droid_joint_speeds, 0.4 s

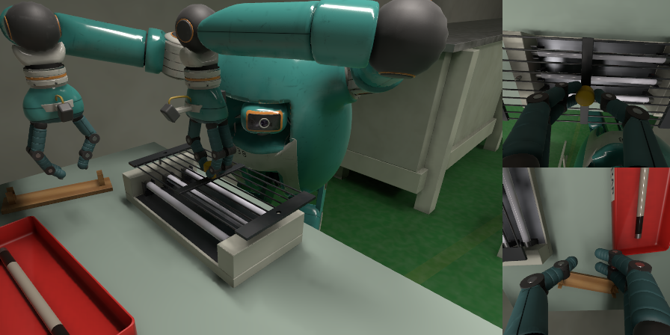R joints 112 80 -71 111 104 -93 82, 472 -239 133, -1 1 -100, 91 -41 -1, 25, tips 0 -21 145, 12 21 146, -12 20 146. L joints 126 42 -75 114 -74 90 -15, 371 -5 131, 0 3 -100, -41 -91 -3, 17, tips 0 18 145, 12 -15 146, -12 -17 146. Torso joints 392. Base. Camera 874 281 406, -83 -34 -44, -38 93 1

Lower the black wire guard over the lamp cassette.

[0.00, 0.00, -0.01, -0.01, -0.01, -0.01, -0.02, 0.80, 0.000, 0.000, 0.000, 0.000, 0.000, 0.000, 0.000, 0.000, 0.000, 0.05, -0.15, -0.05, -0.05, -0.01, -0.06, 0.09, 0.98, 0.000, 0.000, 0.000, 0.000, 0.000, 0.000, 0.000, 0.000, 0.000, 0.001, 0.000, 0.000, 0.000]
